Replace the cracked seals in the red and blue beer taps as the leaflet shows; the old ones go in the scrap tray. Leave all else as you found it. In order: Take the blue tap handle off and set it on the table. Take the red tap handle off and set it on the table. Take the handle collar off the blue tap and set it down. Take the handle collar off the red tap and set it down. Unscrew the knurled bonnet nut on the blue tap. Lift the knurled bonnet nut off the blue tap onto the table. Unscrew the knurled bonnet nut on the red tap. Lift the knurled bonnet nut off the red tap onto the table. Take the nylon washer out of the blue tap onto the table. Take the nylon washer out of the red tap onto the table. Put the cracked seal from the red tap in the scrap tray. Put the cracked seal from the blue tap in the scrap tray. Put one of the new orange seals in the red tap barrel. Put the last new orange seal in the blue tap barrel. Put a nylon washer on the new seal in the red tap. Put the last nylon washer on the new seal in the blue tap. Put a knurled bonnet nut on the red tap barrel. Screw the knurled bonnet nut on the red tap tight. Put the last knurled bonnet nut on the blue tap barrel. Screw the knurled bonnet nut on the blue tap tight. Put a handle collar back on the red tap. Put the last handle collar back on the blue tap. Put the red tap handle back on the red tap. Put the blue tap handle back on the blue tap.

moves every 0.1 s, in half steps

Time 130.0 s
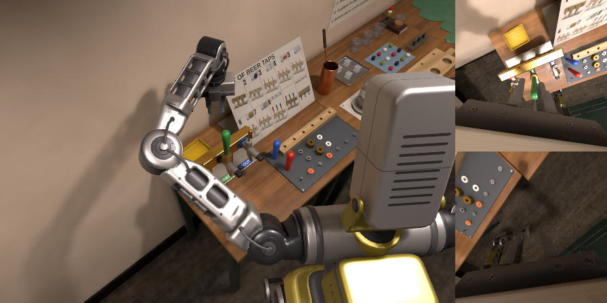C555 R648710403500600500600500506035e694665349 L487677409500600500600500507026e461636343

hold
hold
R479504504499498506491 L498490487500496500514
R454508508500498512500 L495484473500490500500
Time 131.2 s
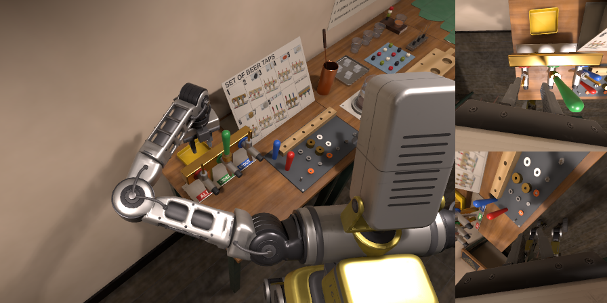C555 R602717405457590493590543505026e683669366 L475698387500600500588500547040e446653322

R387506483486508534500 L492592466500470500500e483560467
R388504479484508534500 L501582468500472500500
R392502477482510531500 L508560477500480500500
R395500476482510531500 L509540485500490500500
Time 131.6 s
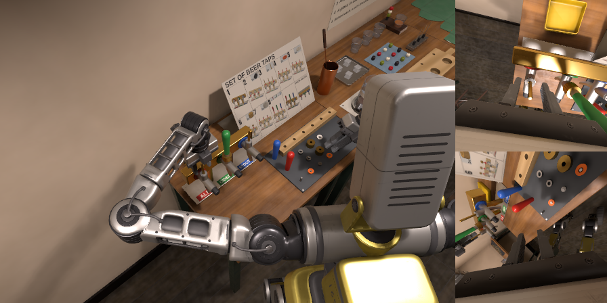C555 R578718401437576486577563493026e676675373 L475716381500600500578500563040e443663316

R399496474480512531500 L505526493
R403496475479512529500e464530522 L502520498
R407494476479512527500 L500510500
R411494476477514527500
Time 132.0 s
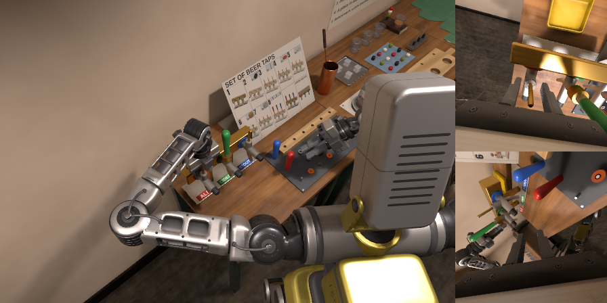C555 R557717396421559482561576477026e667682378 L475720380500600500577500564040e443665316

R415492477478514525500
R419490478478514525500
R421490478476516524500
R424492479474516522500
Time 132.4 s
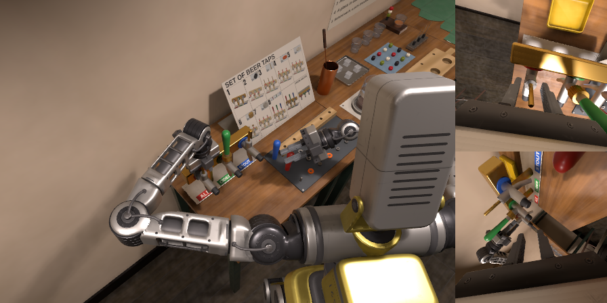C555 R538715391410540483543579457026e657691381 L475720380500600500577500564040e443665316

R428492480474516520500
R432492480474516520500
R434492481472516520500
R436492483473516518500
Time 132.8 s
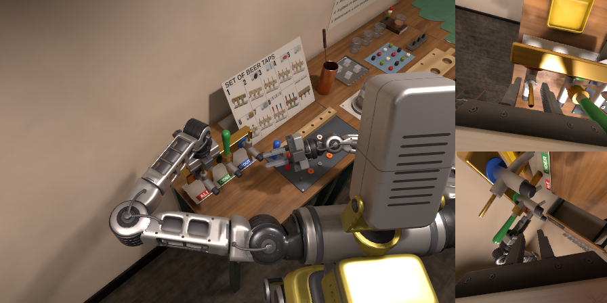C555 R525714387404525487528575440026e648697382 L475720380500600500577500564040e443665316

R440494486473516516500
R442496486471516515500
R444496486469518515500
R447498489469518513500e445488511
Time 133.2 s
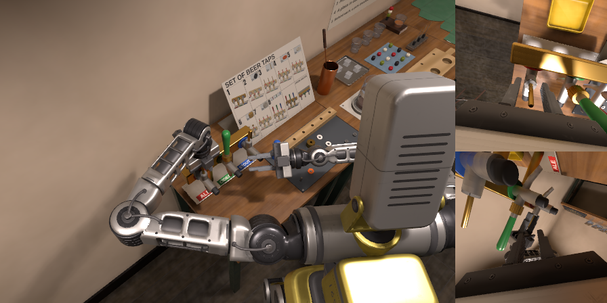C555 R510712384401509497508560421026e636697385 L475720380500600500577500564040e443665316

R449500489471518513500e447500503
R451502490472518511500e445508499
R453502490470518511500e446510495
R455506490468516509500e449518489
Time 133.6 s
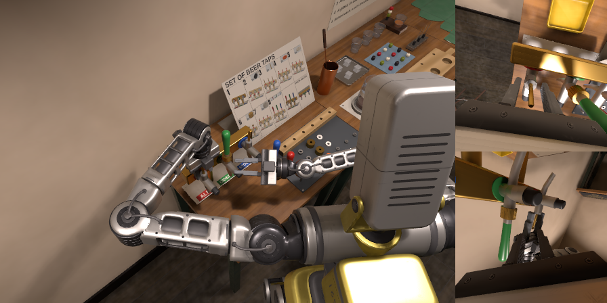C555 R501712382400502507494544410026e625698385 L475720380500600500577500564040e443665316

R457508489468516509500e450522485
R459510489468518507500e450526481
R462510487468518507500e453526480
R463510490470518507500
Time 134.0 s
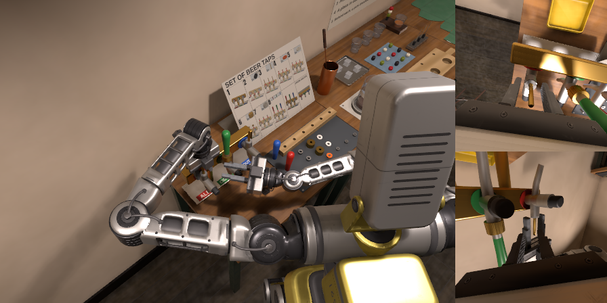C555 R490714379402498521479518404026e614704381 L475720380500600500577500564040e443665316

R466514488471516505500
R471512489475514504500
R485508493486508502500
hold
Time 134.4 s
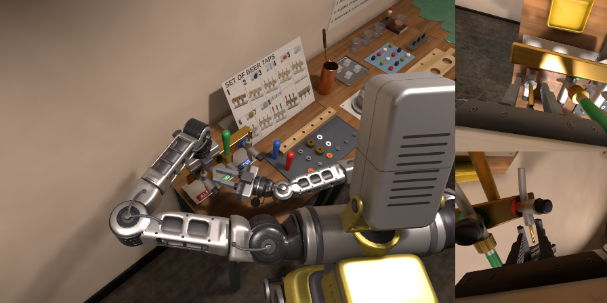C555 R485717377405500531469501405026e607708376 L475720380500600500577500564040e443665316

R500500502
R500500502500500500500
L500500500500500500460
hold
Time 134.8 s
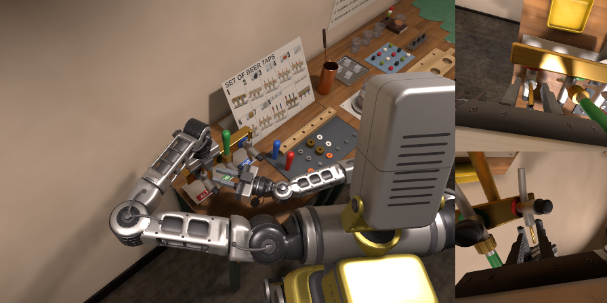C555 R484717377405500531469500405026e606708376 L475720380500600500577500564039e443665316

hold
hold
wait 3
L500494500
L500486500
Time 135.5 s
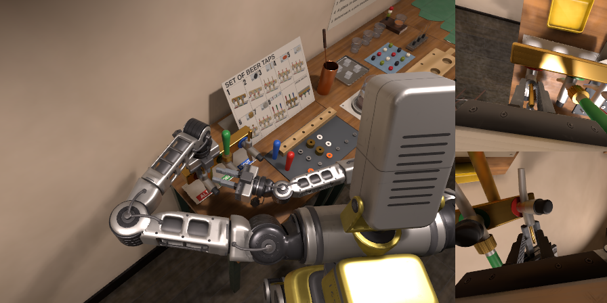C555 R484717377405500531469500405026e606708376 L475719380500600500577500564022e443665316

L500478500
R498500500 L500476500
R485500504 L500478500
R468500509 L500480500
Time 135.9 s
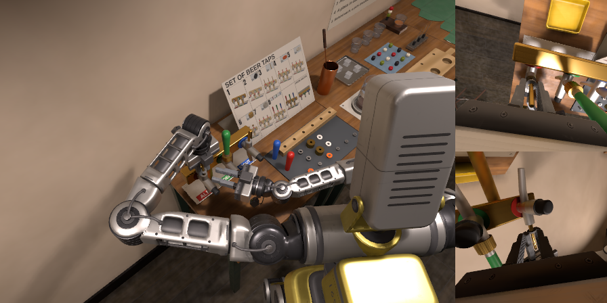C555 R483717378405500531469500405026e605708376 L475715380500600500577500564022e443664316

R459500513
R457500513
R468500511 L500500500
R479500506
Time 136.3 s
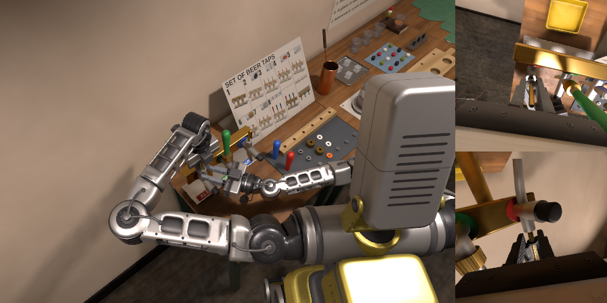C555 R476717380405500531469500405026e598707373 L475713380500600500577500564022e443664316

R489500504
hold
hold
hold
R502500500500500500474
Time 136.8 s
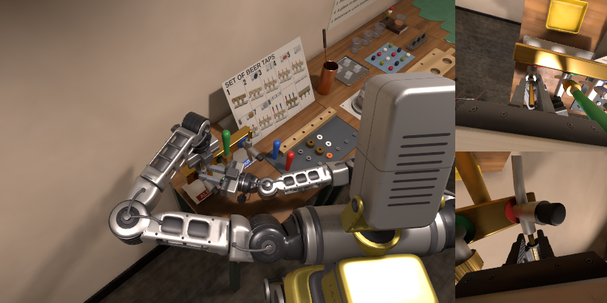C555 R474717381405500531469500405026e597707373 L475713380500600500577500564022e443664316

hold
R500500500
hold
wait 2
L500494500
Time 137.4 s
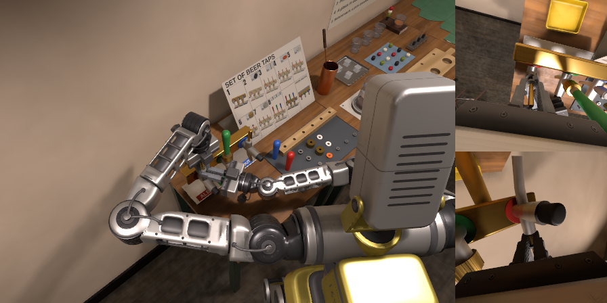C555 R474717381405500531469500405009e597707373 L475713380500600500577500564022e443664316

L500482500
L502472500
L502466502
L500464502
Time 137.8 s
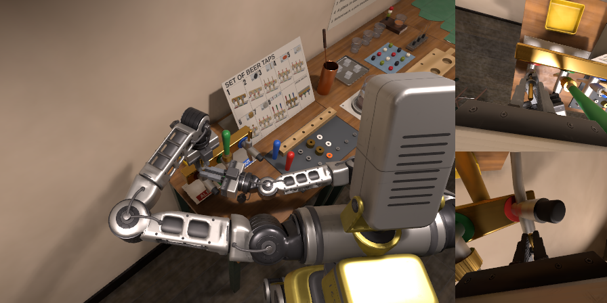C555 R474716381405499531469500405009e597707373 L475708380500600500577500564022e443663316

L500466500
L500474500
hold
L500494500
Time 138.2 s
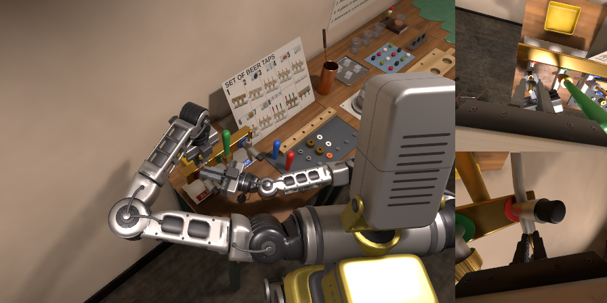C555 R474716381405500531469500405009e597707373 L475704380500600500577500564022e443662317

hold
hold
R500504500498500500512
hold
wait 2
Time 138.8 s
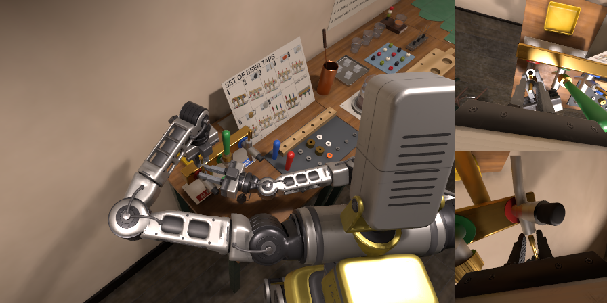C555 R474717381405500531469499405021e597708372 L475704380500600500577500564022e443661317

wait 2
L500506500
L500516500
L500522500
L500524500
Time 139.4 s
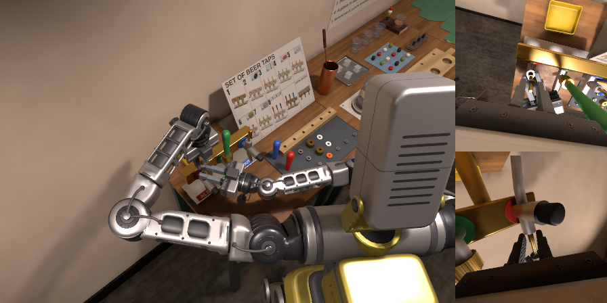C555 R474717381405500531469499405021e597708372 L475707380500600500577500564022e443662316

L500524500
L500524500
L500516500
L500508500
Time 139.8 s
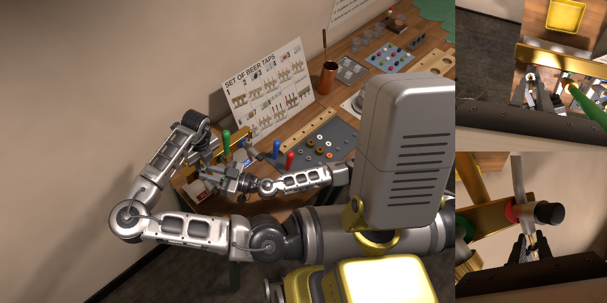C555 R474717381405500531469499405021e597708372 L475711380500600500577500564022e443663316

hold
hold
R500500500500500500478
hold
hold
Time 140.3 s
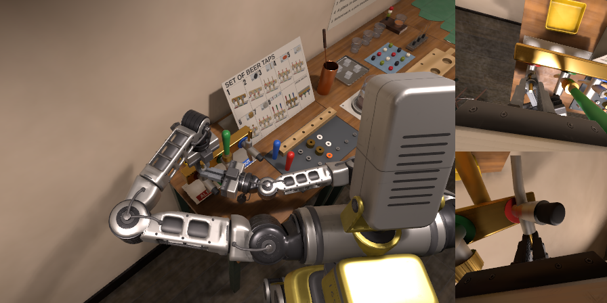C555 R474717381405500531469499405006e597708372 L475711380500600500577500564022e443664316

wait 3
L500498500
L500488500
L500474500
L500464500
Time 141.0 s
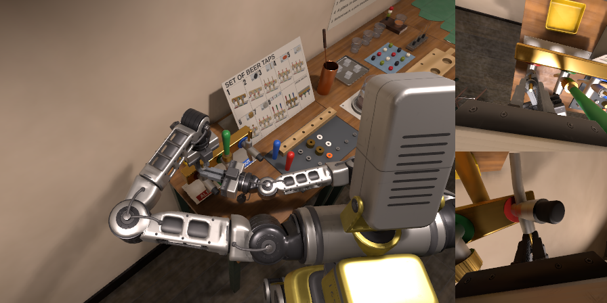C555 R473716381405499531469500405006e597708372 L475709380500600500577500564022e443663316

R502506500500500498500 L500458502
L500456502500498500500
L497456508500494500500
L489466527500488500500
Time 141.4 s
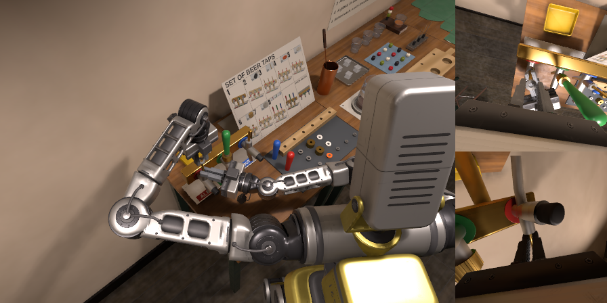C555 R474717380405500531469500405006e597708373 L475701380500600500576500565022e444661317

L479478549500482500500
L469504572500474500500
L465530583500470500500
L465554583500468500500
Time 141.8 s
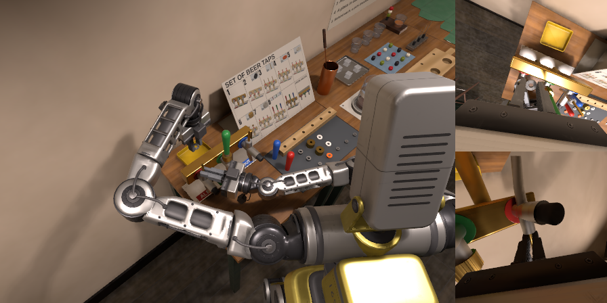C555 R474717380405500531469500405006e597708373 L469700394500600499563500578022e446656327

L468568580502466500500
L471578572502466502500e519500552
L475584565502468502500e523504557
L478590559502468500500
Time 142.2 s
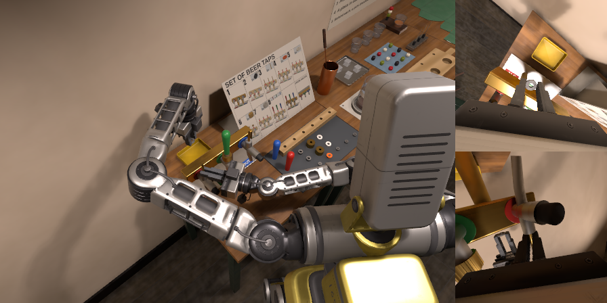C555 R474717380405500531469500405006e597708373 L463716410500600499542501591022e451655340

L478594555502468500500
L481598550500478500500
L484600544
L488602534502498500500
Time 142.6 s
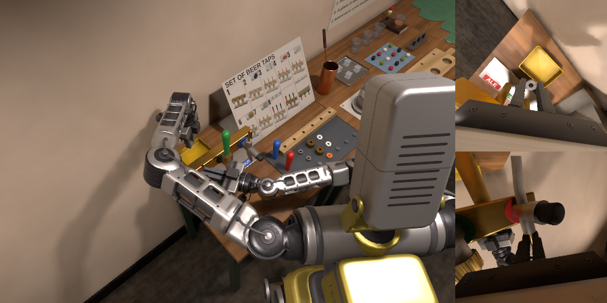C555 R474717380405500531469500405006e597708373 L460736421500600499527501596022e457663352

L489598527
L493580515
L499556506
L500530502
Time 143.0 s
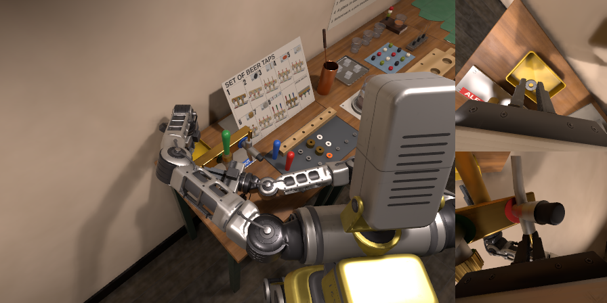C555 R474717381405500531469500405006e597708373 L458753425500600500527500596022e461672358

hold
hold
hold
L498514498
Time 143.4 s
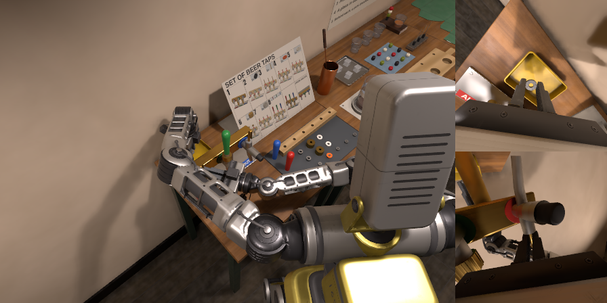C555 R474717381405500531469500405006e597708373 L458754425500600500527500596022e462672358

L498528498
L501536496
L500534498
L500528498
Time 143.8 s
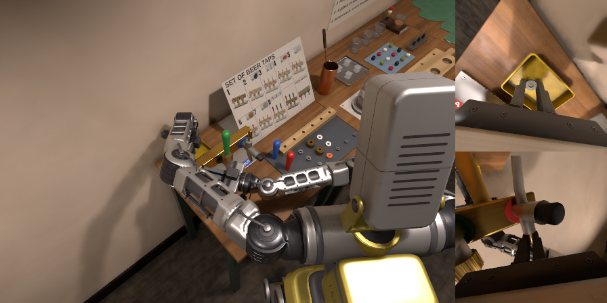C555 R474717381405500531469500405006e597708373 L458761424500600500527500596022e463676359

L500518500
L500508500
hold
hold
R500500502500500500519 L500500500500500500512
